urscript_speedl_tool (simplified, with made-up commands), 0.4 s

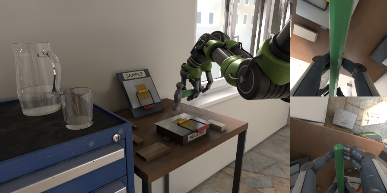R 261 247 971, 0 100 -2, 86 -1 -52, 16, tips 0 -17 143, 12 17 146, -12 16 145. L 192 260 876, 2 100 3, -84 0 54, 0, tips 0 -5 141, 12 4 143, -12 -3 143. Base. Camera 360, -1 28 96, 100 2 0

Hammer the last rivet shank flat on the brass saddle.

right: speedl(in_tool([0.003, 0.000, 0.005, 0.00, 0.05, 0.00]), a=5)
right: rq_move(253)
right: set_thumb([0.000, 0.000, 0.000])
right: set_index([0.000, 0.000, 0.000])
right: set_middle([0.000, 0.000, 0.000])
left: speedl(in_tool([-0.001, 0.001, 0.038, 0.00, -0.09, -0.01]), a=5)
left: rq_move(255)
left: set_thumb([0.000, 0.040, 0.028])
left: set_index([0.000, -0.033, 0.020])
left: set_middle([0.000, -0.028, 0.019])
set_base([0.000, 0.000, 0.000])
